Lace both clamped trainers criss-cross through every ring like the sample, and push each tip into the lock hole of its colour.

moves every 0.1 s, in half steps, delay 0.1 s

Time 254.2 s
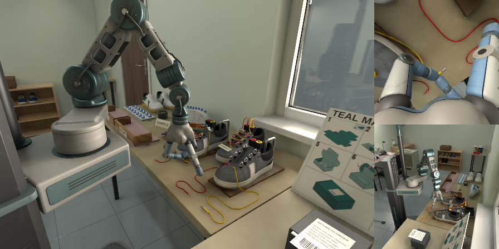C520 R491602428500600500420500440000t500492628i620500642m500508628r380500642e452476430

R516448523501398502500t500505495i493500505m500493493r507500505e471488509
R518452524500394500500i493500505m500492493r507500505e471492509
R518454524500392500500
R519452523500392500500t500506495i494500504m500491492r507500504
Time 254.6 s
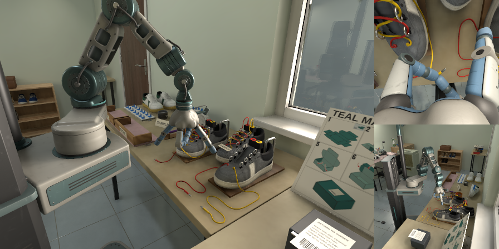C520 R494590433500600500480500402000t500492627i612500648m500508628r388500648e445472433

R519452523498392501500i494500504r507500504
R518452524498392501500i494500503r507500504
R519454526501392502500m500491491r507500504
R525458536501400502500
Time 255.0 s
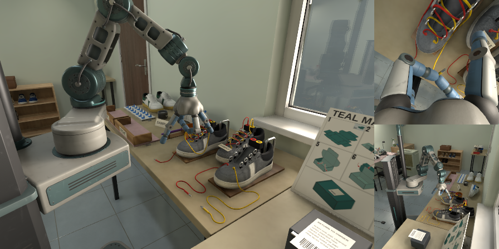C520 R498580438500600499557499418000t500492628i605500652m500508628r396500652e441470435

R537466553500410500500i495500502r504500502
R549478577500426500500i494500503e530518530
R562488599500440500500e549530540
R568500602500456500500r502500501e563540547
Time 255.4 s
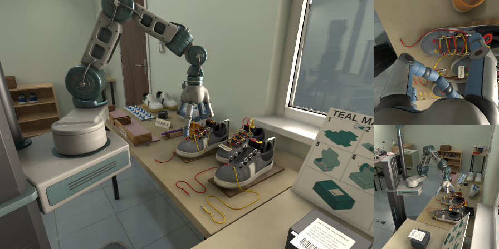C520 R506572449500600500596500471000t500492628i600500654m500508628r401500655e444471438

R568512587500468500500
R558522563502480499500
R548532538502490499500
R532534520
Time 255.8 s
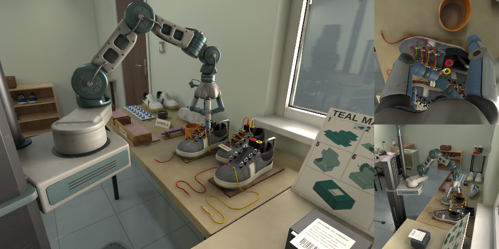C520 R519574468500600499600500497000t500492628i597500656m500508628r402500656e457479448

R516530507
R507522502
R503514500
R500508500
